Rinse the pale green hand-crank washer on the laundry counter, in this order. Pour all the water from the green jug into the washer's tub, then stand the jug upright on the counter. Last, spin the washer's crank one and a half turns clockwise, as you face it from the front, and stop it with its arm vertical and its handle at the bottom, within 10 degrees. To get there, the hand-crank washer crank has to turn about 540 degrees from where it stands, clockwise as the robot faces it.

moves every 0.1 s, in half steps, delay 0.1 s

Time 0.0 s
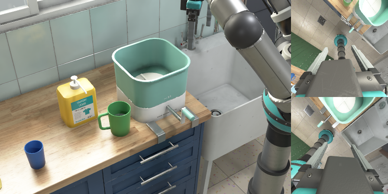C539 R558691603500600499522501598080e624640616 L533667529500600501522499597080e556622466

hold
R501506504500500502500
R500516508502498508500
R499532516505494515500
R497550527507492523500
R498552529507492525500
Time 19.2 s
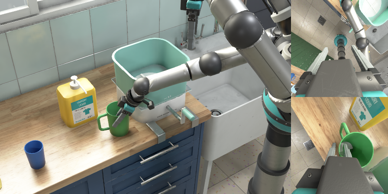C539 R464785558450586508505494600031e558714564 L533667529500600501522499597080e556622466

hold
hold
hold
R504484499
R510464498498502500500
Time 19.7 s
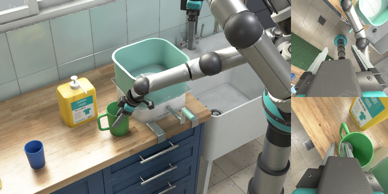C539 R464785557450586508505494600031e558714565 L533667529500600501522499597080e556622466

R524438497494508499500
R540422498489516498500
R563426499485522497500
R584442499483528495506
R596456501480532494500e547522560
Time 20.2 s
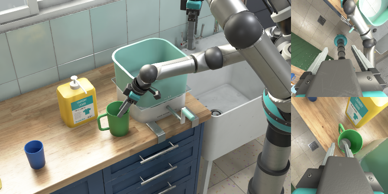C539 R477766557453588506520504598034e567719582 L533667529500600501522499597080e556622466

R600464500480532494508e550520555
R604472501480532494500
R606476500478532494505
R606480500478530494500
R606482500480530494500
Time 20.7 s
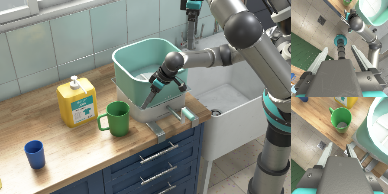C539 R502758558457590503545519587047e581725595 L533667529500600501522499597080e556622466

R606488500480532494500
R608492498478532494500
R608500500478532494500
R604508501480530494503
R589522498482528493500e575512519
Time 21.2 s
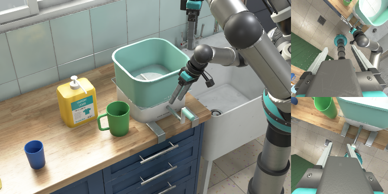C539 R531756558461592497568531566047e601731601 L533667529500600501522499597080e556622466

R569534498485524495500
R539534500489516496500
R516528499493510497500
R502516500
hold
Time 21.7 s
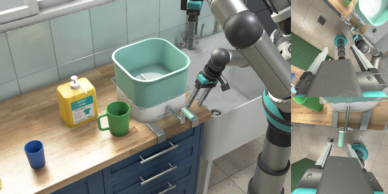C539 R544763558463593494579534551050e612733603 L533667529500600501522499597080e556622466

R500502500
hold
R500502500
R496512501
R494526501500500500497
